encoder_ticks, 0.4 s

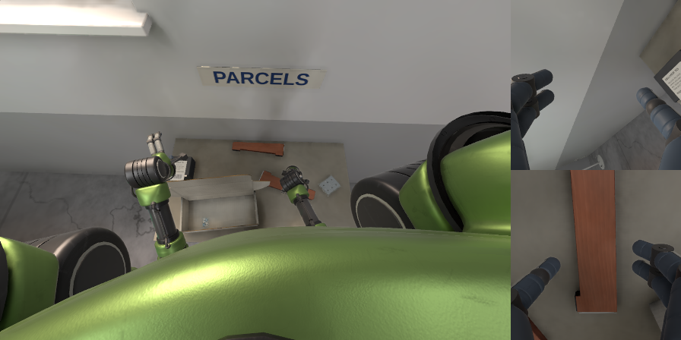R joints -6 -25 100 -32 -46 -127, 338 -236 873, 0 0 -100, -86 50 0, 76, tips 0 -47 146, 12 45 147, -12 46 147. L joints 2 -18 142 -2 -100 9, 472 253 1202, 88 15 -45, -44 -11 -89, 87, tips 0 52 146, 12 -52 147, -12 -52 147. Torso joints 834. Base. Head -12 69. Camera 86 -11 1814, 35 -7 -93, -20 -98 0
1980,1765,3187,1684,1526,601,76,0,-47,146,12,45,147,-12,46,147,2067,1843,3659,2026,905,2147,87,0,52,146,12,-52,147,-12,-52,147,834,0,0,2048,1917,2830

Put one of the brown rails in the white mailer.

1983,1797,3075,1640,1596,658,77,0,-48,146,12,47,147,-12,47,147,2067,1843,3659,2026,905,2147,88,0,53,146,12,-52,147,-12,-52,147,834,0,0,2048,1916,2830
